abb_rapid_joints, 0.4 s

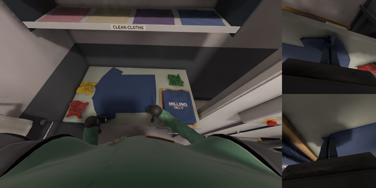R joints -2 32 -47 122 -1 -82 55, 468 -112 822, 42 -1 -91, 0 100 -1, 4. L joints -34 1 11 130 11 -72 -9, 384 330 834, 42 0 -91, 0 100 0, 4. Torso joints 919. Base. Head 0 58. Camera 122 -1 1664, 53 0 -85, 0 -100 0
T_ROB_R: MoveAbsJ [-2.4,32.1,-46.6,122.5,-0.6,-81.8,54.6], vmax, fine, tool0;
T_ROB_R: g_MoveTo 4.5;
T_ROB_L: MoveAbsJ [-33.7,0.5,11.3,130.2,10.7,-72.1,-8.8], vmax, fine, tool0;
T_ROB_L: g_MoveTo 4.3;
Set_torso [918.9];
Set_base [0.0,0.0,0.0];
Set_head [-0.1,58.0];

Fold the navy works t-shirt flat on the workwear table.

T_ROB_R: MoveAbsJ [0.1,31.8,-45.7,123.3,3.8,-85.6,53.3], vmax, fine, tool0;
T_ROB_R: g_MoveTo 6.2;
T_ROB_L: MoveAbsJ [-29.5,1.5,11.3,132.6,10.5,-78.7,-7.6], vmax, fine, tool0;
T_ROB_L: g_MoveTo 6.1;
Set_head [-0.2,57.9];
